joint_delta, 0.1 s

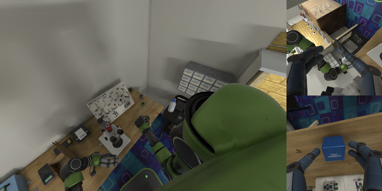R joints 5 -9 97 -38 -68 -91, 470 -309 804, 25 4 -97, -16 99 0, 67, tips 0 -43 145, 12 41 146, -12 42 146. L joints -4 -14 114 37 -90 -133, 320 20 949, -43 -81 -40, 67 1 -75, 51, tips 0 34 146, 12 -33 147, -12 -33 147. Torso joints 702. Base. Camera 97 -47 1707, 55 -40 -73, -59 -81 0

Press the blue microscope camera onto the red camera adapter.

R500501494498505505501t500500500i500500500m500500500 Lt500500500i500500500m500500500 B500500500
